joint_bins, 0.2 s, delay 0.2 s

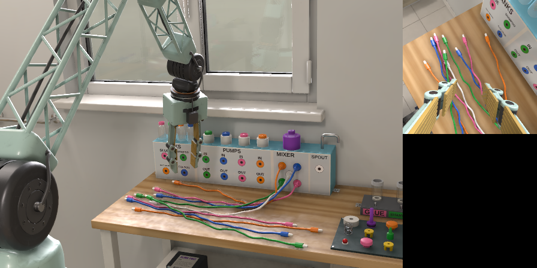R joints -3 49 91 16 32 -60, 933 101 156, 15 16 -98, 76 -65 2, 60. Torso joints 153. Camera -576 -621 761, 88 38 -29, 38 -92 -6

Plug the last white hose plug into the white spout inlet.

122 133 129 135 126 105 87 128
